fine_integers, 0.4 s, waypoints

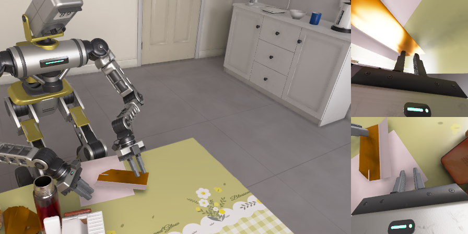R 539 -82 23, 43 51 -74, 77 -64 0, 21. L 550 138 23, 64 4 -77, -6 100 0, 22. Camera 1303 -390 846, -63 58 -51, 64 76 8
53912,-8201,2270,-24282,-11326,-9328,2102,55027,13782,2291,-796,24434,285,2201

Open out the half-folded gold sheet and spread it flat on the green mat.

53907,-8190,1349,-24266,-11343,-9365,2102,55038,13786,1357,-763,24412,271,2201
